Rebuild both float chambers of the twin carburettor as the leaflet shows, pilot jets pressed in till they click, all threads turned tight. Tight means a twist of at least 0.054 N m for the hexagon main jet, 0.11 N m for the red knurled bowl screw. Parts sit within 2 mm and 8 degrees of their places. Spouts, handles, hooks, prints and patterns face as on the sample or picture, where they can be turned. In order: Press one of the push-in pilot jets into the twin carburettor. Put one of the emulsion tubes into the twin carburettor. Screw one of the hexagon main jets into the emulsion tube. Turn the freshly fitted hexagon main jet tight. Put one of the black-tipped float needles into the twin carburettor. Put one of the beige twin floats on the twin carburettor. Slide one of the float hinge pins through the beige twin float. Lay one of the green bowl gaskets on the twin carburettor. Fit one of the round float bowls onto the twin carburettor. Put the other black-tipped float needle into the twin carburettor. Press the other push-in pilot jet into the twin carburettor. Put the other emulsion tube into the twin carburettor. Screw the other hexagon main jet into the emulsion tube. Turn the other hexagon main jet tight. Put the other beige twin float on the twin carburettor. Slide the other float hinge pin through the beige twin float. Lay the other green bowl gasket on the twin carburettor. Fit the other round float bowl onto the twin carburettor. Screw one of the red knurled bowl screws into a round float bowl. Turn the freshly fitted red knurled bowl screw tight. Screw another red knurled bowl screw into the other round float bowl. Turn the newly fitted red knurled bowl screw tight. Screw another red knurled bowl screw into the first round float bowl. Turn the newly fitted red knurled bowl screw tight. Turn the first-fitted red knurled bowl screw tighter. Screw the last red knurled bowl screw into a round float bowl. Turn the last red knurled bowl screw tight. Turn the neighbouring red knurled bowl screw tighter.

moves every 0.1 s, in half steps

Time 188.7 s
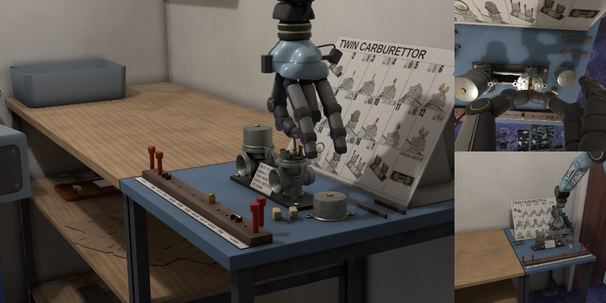C513 R534573587499600501546502411000t500487658i530600673m500508660r470600674e455428548

hold
hold
R500498500
R500494500
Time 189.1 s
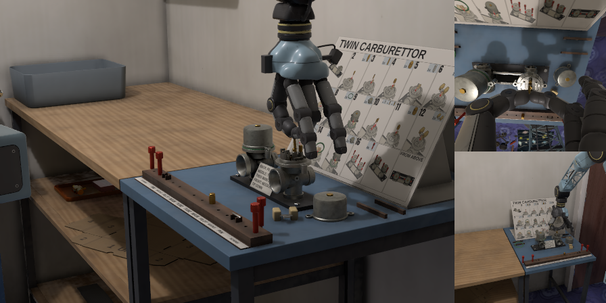C513 R534573587499600501546502411000t500487658i530600673m500508660r470600674e455428548

R501494498
R501498498498500499500
R501506498
R500510500
